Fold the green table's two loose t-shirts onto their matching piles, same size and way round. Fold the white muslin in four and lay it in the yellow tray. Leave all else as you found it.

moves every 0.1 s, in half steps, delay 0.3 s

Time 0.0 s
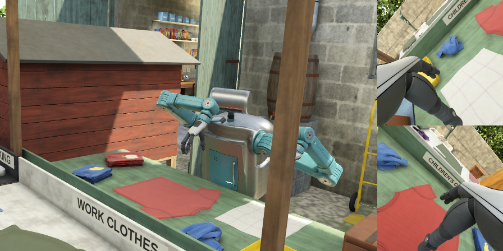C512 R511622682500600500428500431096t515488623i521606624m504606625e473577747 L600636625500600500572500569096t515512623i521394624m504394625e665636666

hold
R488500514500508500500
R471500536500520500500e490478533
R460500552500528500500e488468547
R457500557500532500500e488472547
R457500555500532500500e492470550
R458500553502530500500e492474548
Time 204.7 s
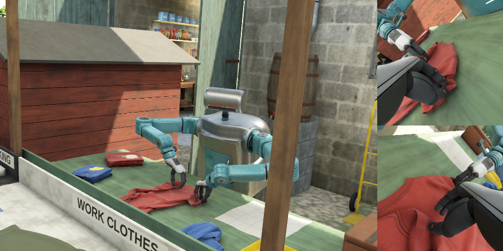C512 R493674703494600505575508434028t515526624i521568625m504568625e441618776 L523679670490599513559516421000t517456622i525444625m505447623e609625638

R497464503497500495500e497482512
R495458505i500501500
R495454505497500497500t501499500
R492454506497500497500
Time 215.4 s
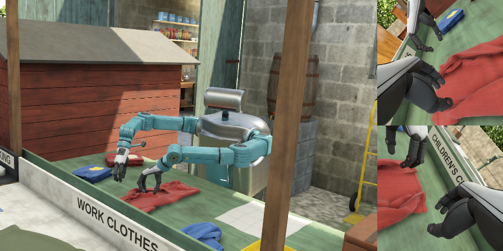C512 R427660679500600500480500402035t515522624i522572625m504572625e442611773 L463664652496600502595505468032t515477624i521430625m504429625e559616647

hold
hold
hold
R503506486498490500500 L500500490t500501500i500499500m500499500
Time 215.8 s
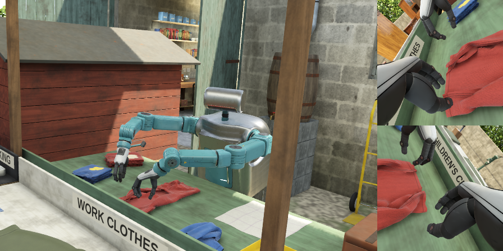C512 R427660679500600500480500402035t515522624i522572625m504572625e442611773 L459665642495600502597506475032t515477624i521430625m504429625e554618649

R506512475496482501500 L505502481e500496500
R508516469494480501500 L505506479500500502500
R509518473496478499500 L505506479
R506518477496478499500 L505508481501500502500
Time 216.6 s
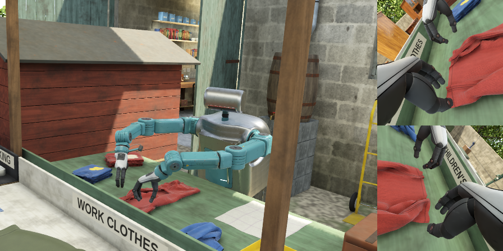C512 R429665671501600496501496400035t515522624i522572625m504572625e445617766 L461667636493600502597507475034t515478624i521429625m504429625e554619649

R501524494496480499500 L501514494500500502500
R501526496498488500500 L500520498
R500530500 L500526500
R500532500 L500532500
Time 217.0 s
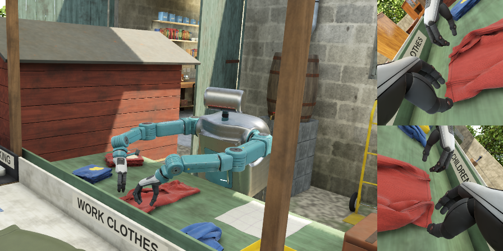C512 R430669668501600492517492402035t515522624i522572625m504572625e447622762 L461669634492600502596509475035t515478624i521428625m504429625e554621649

R500534500 L500536500
R500528500 L500530500
R500520500 L500522500t500498500i500502500m500501500
R500510500498500500500t500504500i499497500m500498500 L500510500t500497500i500501500
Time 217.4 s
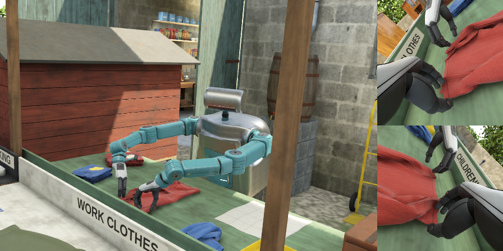C512 R430676668502600492520491402035t515522624i522572625m504572625e449626760 L461675634491600502596509475035t515478624i521428625m504429625e554624649

R500506500496500499500t501509498i499495499m500497499 L500506502501500502500t500492499i500504500m500502500
R500506498t501515497i499491498m500495499 Lt501485497i500508499m500504499
R500506498498500500500t501514497i500492498m500495499 L498506500501500502500t501485497i500509498m500505499
R501502496496500499500t501515496i500490498m500494499 L498504501501500504500t502482495i499512497m500507498
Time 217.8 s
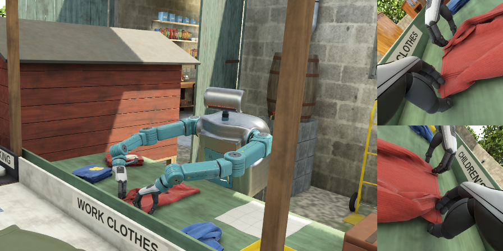C512 R430679668502600491520491403033t515523624i521570625m504571625e449629760 L461679634491600502596509475033t515477624i521429625m504429625e554627650

R500500498496500499500t501513496i500491498m500494499 L498504501t501487496i499511497m500507499
R501500496496500499500m500495499 L498502500501500502500m500506499
R501500496t500504499i500496499m500496499 L498502501501500502500t500496499i500505499m500504500
R501500494496500499500t500503500 L498502501499500504500m500503500
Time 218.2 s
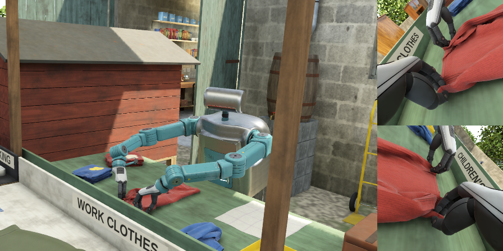C512 R430679667503599488520488403007t516540620i521560623m504564624e449630761 L460679634488599503596512475006t516459620i521440623m504436623e555628649

R501500494m500498500 L496502501499500504500i500505499m500503500
R501502496498500500500t500504499i500495499m500498500 L496502501501500502500t500495499
R501500496496500499500t500506498i500493498m500497500 L496502501501500502500t500494499i500506499m500503500
R501500496 L495502503501500502500t500493498
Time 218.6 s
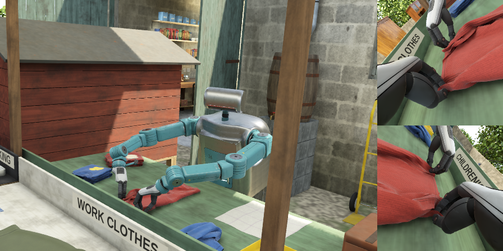C512 R431679666503599486520486403001t516543620i521558623m504560623e449630761 L460679634486599503596515475001t517457620i520442623m504441623e555628649

R501502496496500499500t501509496i499491497m500497499 L495502503501500504500t501490496i500509497m500504499
R501502496t501511496i499490497m500496499 L496504501t501490496i500509497
R501500496498500500500t501514495i499488496 L498504501500500502500t501487495i500511496m500504499
R501500496496500499500t501516493i500487495m501495498 L498502501501500502500t501485494i499512496m500504499
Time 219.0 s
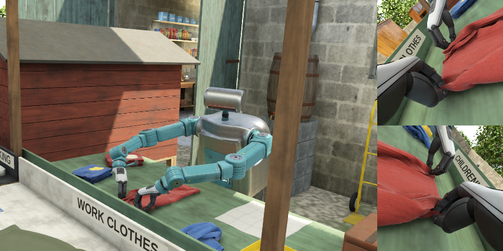C512 R431679665504599484520483403000t517543621i521558623m504558623e449631761 L459679635484599504595517475000t517457621i521443624m504443623e555629649

Rt502517492i500485494m501495498 L498502500501500502500t501484493i499513495m500504499
R498502500496500499500i499485494m500494498 L498504500501500504500t501483492i499515494m500504498
Re497496503 Lt501482492m500504498
Rt501517492
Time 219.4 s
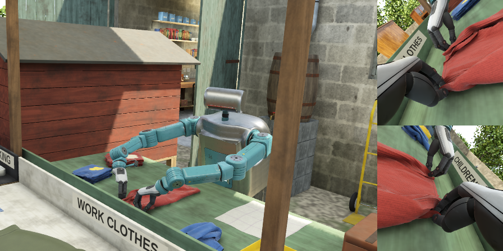C512 R431680664504598481520481404000t517543621i521558624m504556623e449632761 L458679635481598505595519476000t517457621i521443624m504446623e556630649

Rt501518492i499484494
Rm501495498 Li499516494m501504499
Rt502518492 Lt501482492
Rt502519492
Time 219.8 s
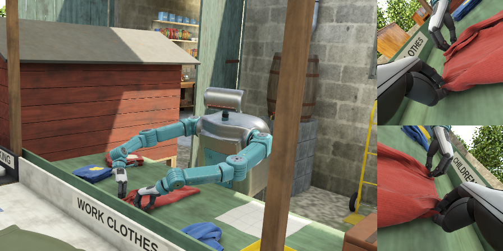C512 R431680664504598480520479404000t516543621i520558625m504555623e449632762 L458679635480598505595521476000t517456622i521442624m504447622e556631649

Ri500483493m500494497 Lt501481491i499516493m500504498
Lm500505498
Rt502519491 Li498517493
Lt501481491
Rm501495498
Lt502480491
Rt500520491
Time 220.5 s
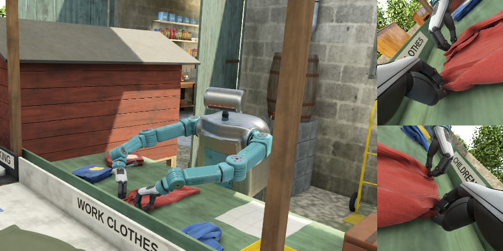C512 R431680664504598480520479404000t518543622i522558625m504554623e449632762 L458679635479598505595521476000t517456622i522443625m505448623e556631649

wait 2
Ri497482493
Rm500495498
R500494498 L500496500
R500482500i499481492 L500484502
R501470502t502521490 L501472504500498500500e508476492
R501466502500498500500 L502466507i500518493
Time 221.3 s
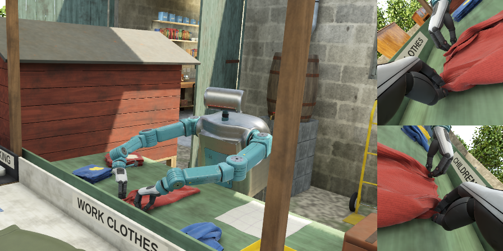C512 R431679664505598480520479404000t517543622i520558625m504552623e449632761 L458679635479598505595521476000t516456622i520443625m505449623e556631649

R501466502 L506466510500498500500m500505498
R505468503500498500500 L506468510
R506464508 L508464510t501479490
R510462511 L511460513
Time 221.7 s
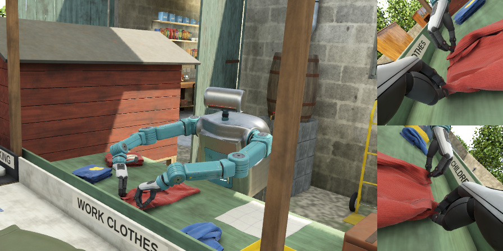C512 R432673664505598480521479404000t516543623i519558625m504552623e448629762 L458673636480598505595521476000t517456622i522443625m505448623e558627648

R513462514 L514460518
R518460519 L518460521
R521460524 L521462524i496518492m500505498
R525462525 L523462524e530468487
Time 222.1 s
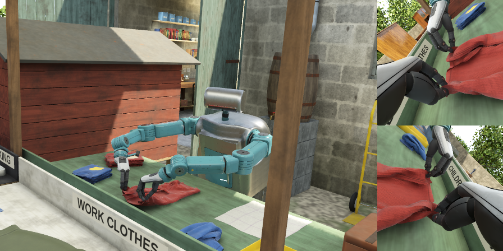C512 R434666666505598480521479404000t516543623i519558625m504552623e446625765 L461665639480598505595521477000t518456622i523443625m504449623e562622645

R525466525e486474534 L523464524
R525470525 L522468526
R526470527 L524470529
R528472530 L526474529
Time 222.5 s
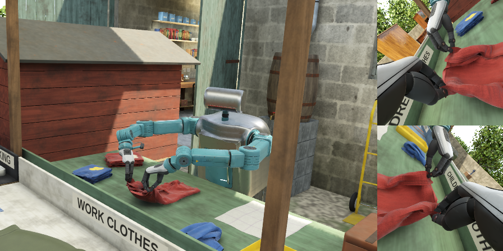C512 R438657671504598480521480404000t516543623i519558625m504552623e442621772 L465657644480598505595521477000t515456622i518443625m504450623e568617642

R528474530 L527474531
R530476530 L529474534
R525482525 L522480526
R511492513
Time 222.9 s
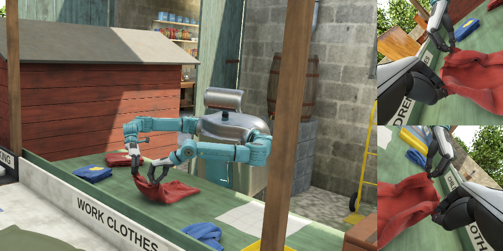C512 R444651677504598480521479404000t516543623i519558625m504552623e440616779 L471651650480598505595521477000t515456622i518443625m504450623e574611640

R501500502 L501500502
hold
hold
hold
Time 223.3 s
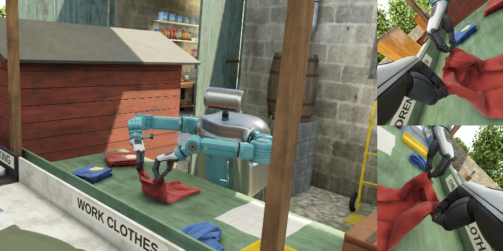C512 R448648681504598480521479404000t516543623i519558625m504552623e439614784 L475647655480598505595521477000t515456622i518443625m504450623e578609639

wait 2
B499500500
B491499500
B478498500
B463497500
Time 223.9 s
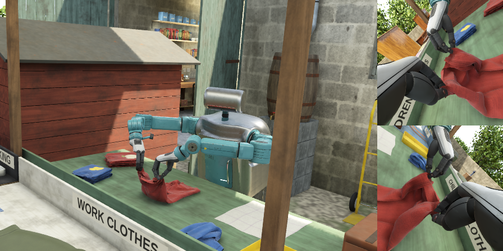C512 R448648681505598480521480404000t516543623i519558625m504552623e439614784 L474647655480598505595521477000t515456622i518443625m504450623e578609639

L503496503500498502500 B452497500
B446496500
B445496500
B450496500
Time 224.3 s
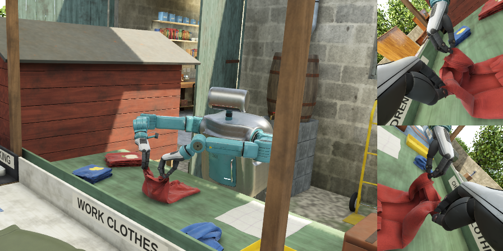C512 R456648690505598480521480404000t516543623i519558625m504552623e445614791 L482648663480598505595521477000t515456622i518443625m504450623e584609646

B459497500
B472498500
B488499500
hold
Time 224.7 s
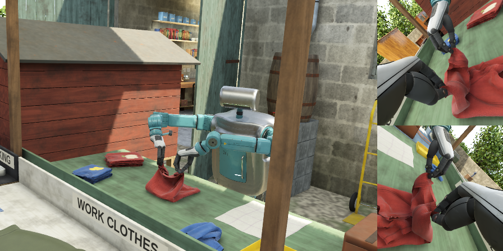C512 R472647708504598480521479405000t516543623i519558625m504552623e461614809 L498647681479598505595521478000t515456622i518443625m504450623e601609664

hold
hold
hold
hold
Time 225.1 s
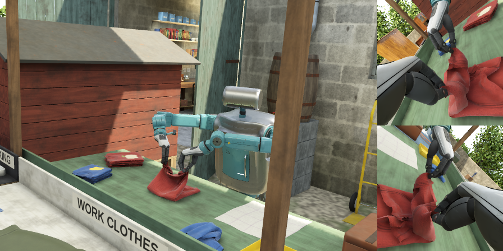C512 R475648711505598480521480404000t516543623i519558625m504552623e466614814 L501648684479598505595521478000t515456622i518443625m504450623e606609669

hold
R500500500 L500500500
hold
R505504505 L505504505
R516516518498502500500 L516516518500498502500
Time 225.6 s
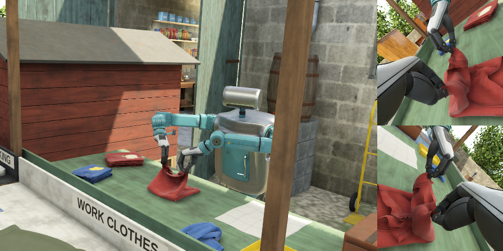C512 R475648711505598480521480404000t516543623i519558625m504552623e466614814 L501648684479598505595521478000t515456622i518443625m504450623e605609669

R526526529 L526528527
R529530532496502499500 L530530530501496502500
R528532530496502499500 L528532530
R526532527496502499500 L526532529501498502500
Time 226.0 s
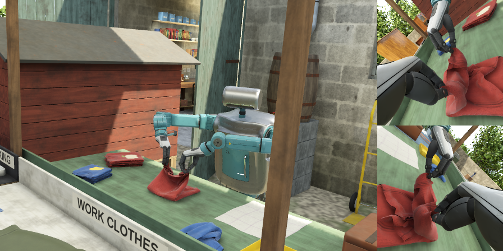C512 R477650714505598479521479404000t516543623i519558625m504552623e465615816 L504650687479598504595522478000t515456622i518443625m504450623e607609669

R525530525496502499500 L522532526501498502500
R521532522499502498500 L519532523501498502500e515506498
R519534521499502498500 L518532521501498502500
R518532519498502500500e500508518 L518532519501498502500
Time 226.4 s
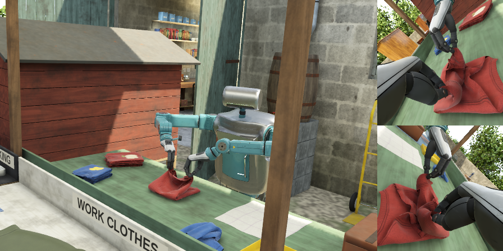C512 R483657720504597476519476405000t516543623i519558625m504552623e464618824 L510657693477597505595524480000t515456622i518443625m504450623e613611668

R517532516498504500500e500508516 L518534519500498502500
R515532516 L517534516500498502500
R515534516498502500500 L513534515500498502500
R513536514498502500500 L511534513501496502500
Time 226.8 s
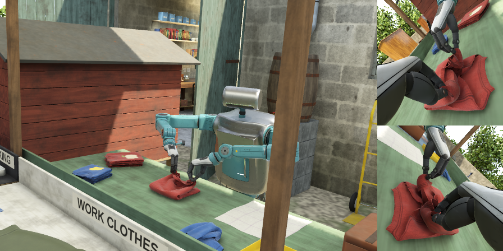C512 R487664724505597475517474405000t516543623i519558625m504552623e464621829 L514664698475597505595526482000t515456622i518443625m504450623e616613667

R510530509498502500500 L510528511
R505516505 L505516503
hold
R500500500
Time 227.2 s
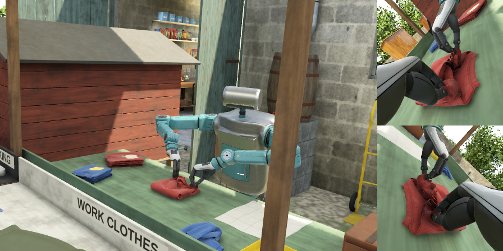C512 R490671727505596473515473405000t516543622i519558625m504552623e464624832 L516671701473596505595527485000t515456622i518443625m504450623e618619667

hold
hold
hold
R498500500
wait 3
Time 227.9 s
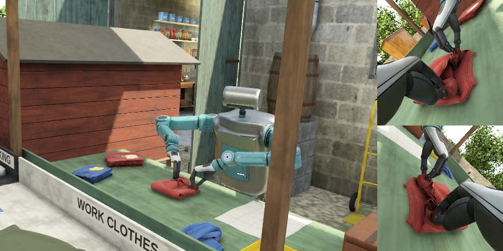C512 R491672727504596473515473405000t516543622i519558625m504552623e465626832 L517672701473596505595527485000t515456622i518443625m504450623e619620667

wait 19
R501504502498506500500 L500504498500494502500
R501508506498512500500 L501508496499490504500
R500508508498516500500 L501508494499488504500
R502506507496516501500 L501508494500488502500
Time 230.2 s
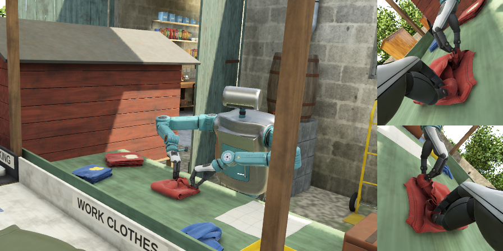C512 R490672727504596473514472405000t516543622i519558625m504552623e465626832 L517672701473596505595528485000t515456622i518443625m504450623e619620667

R502506507496516501500 L501506496501488502500
R502504507498514500500 L503504497501488502500
R502500507500512500500t501514494i501485495m500498499 L503500497500488502500t502486494i502515494m501501499
R501498506500510500500t500501499i501494498m500503501 L504500499500490500500t501498499i503506498m500496501
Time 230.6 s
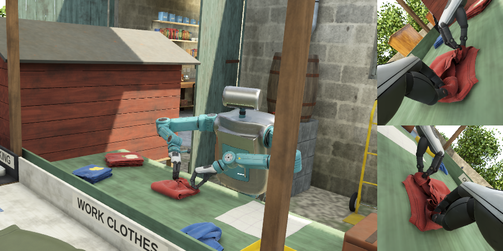C512 R491674729501595470503470405000t516543622i519558625m504552623e465629834 L517674700471596502595530493000t515456622i518443625m504450623e620624667

R499498506502508500500t499491502i501502500m500508502 L504498499500492498500t500510502i502498500m500490502
R501498504502508500500i500501500m500507502 L504498499499492498500t498509502i501499500m500492502
R503498505502508500500t498486501i501508500m500510501 L506498501499492498500t498515502i501493500m500488501
R503498505502508499500t499495500i501503500m500503500e499494498 L507498504500492498500t499506501i500497500m500496500
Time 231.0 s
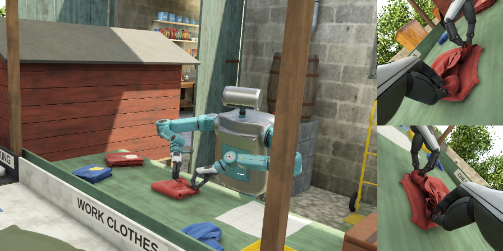C512 R491674730498595470495470405000t517542623i521557625m504554624e466632835 L517674699470595500595530501000t517457622i521443625m504448624e621627667

R503498505502508499500t500493500i500507500m500506500 L505498505500492498500t500507500i500493500m500493500
R505498505504508501500t500498500i500503500m500502500 L505498505501492496500t501501500i500498500m500499500
R511500507506510499500t500495500i500505500m500505500 L507500512502490492500t500505500i500494500m500495500
R517500508511512499500t500498500i500502500m500502500 L510500517500488490500t500502500i500498500m500498500
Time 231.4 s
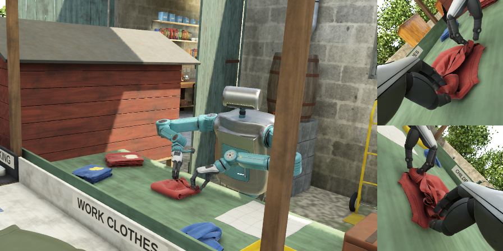C512 R491673731497596472489471405016t515531624i521562625m504563625e466632835 L519673699471596498596529507017t515469625i521438625m504437625e621627667

R522500512513512497500t500496500i500504500m500503500 L513500522501488488500t500504500i500496500m500496500e477490501
R524500510513512497500m500502500 L515500524503488488500t500502500i500498500m500498500e475488500
R522500510511512497500t500497500i500503500m500503500 L511502523503488488500t500503500i500497500m500497500
R517500506511512499500t500497500i500502500m500503500 L506500518501488488500
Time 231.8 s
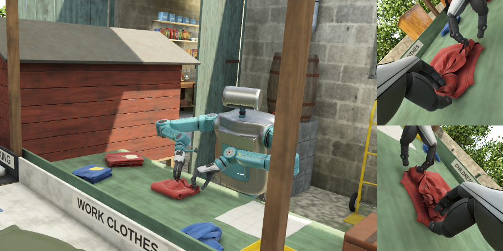C512 R494674733496597478481477405025t515527624i521567625m504567625e466632832 L521673702477597497596523515025t515473624i521433625m504433625e618628667

R509494504506508499500i500502500m500503500 L501492511t500503500i500497500m500497500
R504486501500504500500t501497500i500503500m500503500 L501486504500496500500
R500476500t501497500i500503500m500503500 L500476502500496502500t500504500i500497500m500497500
R499466498498502501500t500497500i500503500 L498466501500496502500
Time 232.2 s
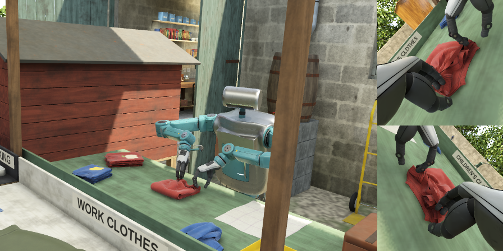C512 R498673735496599486472485405032t515524624i521570625m504570625e465632827 L523673707486599496596515523031t515476624i521430625m504430625e612626668

R497458497498504501500t500497500i500503500m500503500 L498458501499498504500t500504500i500497500m500497500
R497458497498504501500 L500456500499498504500
R499472498 L502472500i500498500
L500490500
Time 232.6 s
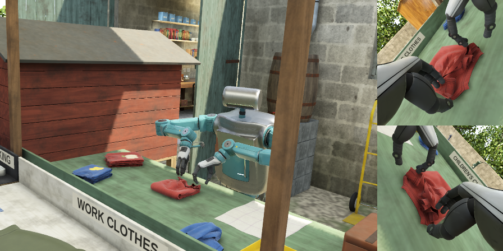C512 R498667735495599484470484406038t515520624i521574625m504574625e465629826 L523668707485599496595516526037t515479624i521427625m504427625e611623668

hold
hold
hold
hold
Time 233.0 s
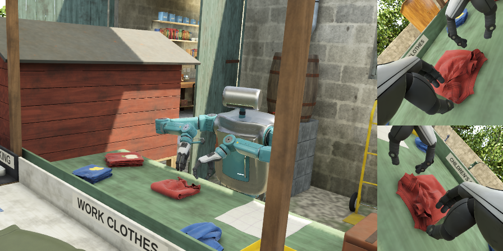C512 R498663735494599484469483406041t515519624i521575625m504575625e465627825 L523663707483598495595517527041t515481624i521425625m504425625e611621668

hold
R495502495493500502500t500497500i500502500m500502500 L494502499499498506500t501502500i500498500m500498500
R492504492489502503500 L488504497497498512500t501503500
R492506490487502503500t500496500i500503500m500503500 L484508496497498514500t500504500i500497500m500496500
R494508490486502505500e502510509 L486508497495498513500t500502500m500498500
R494510492486502505500t500496500i500504500m500503500 L488510497495498513500t500503500i500496500m500496500
R495510495486502505500t500498500i500503500 L492510498497498514500i500498500m500498500
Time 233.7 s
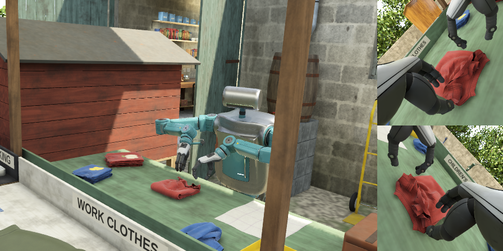C512 R497663733493598480469479407045t515517624i521577625m504577625e465628826 L522663707479598494594522527044t515483624i521424625m504424625e611622668

R497514497486502505500t500496500i500504500m500504500 L494512499497498514500t500504500i500496500m500496500
R499514498487502503500 L496514499495498511500
R500516500493502502500 L500516500498498508500
R500520500 L500520500e502510500
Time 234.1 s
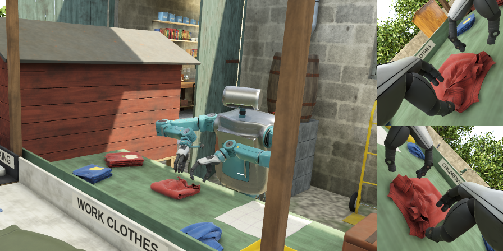C512 R495665731489595470468468411052t515513624i521580625m504580625e465631828 L519665706470595491591531528051t515486624i521420625m504420625e611626668

R500524500 L500526500
R500528500 L500526500
R500528500 L502528500
R502526500 L500526500
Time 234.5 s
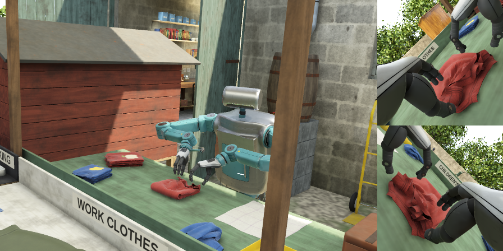C512 R495668731487593465468463413057t515511624i521583625m504583625e466635829 L518668706464593489588537528056t515489624i521418625m504417625e612630668

R500522500 L500522500
R500516500t500502500i500498500m500498500 L500516500t500499500i500502500m500502500
R500510500t501506500i500497500m500499500 L500510500t500495500i500503500m500501500
R500506500498500500500t500503500i500498500m500498500 L500508500t500497500i500502500m500502500
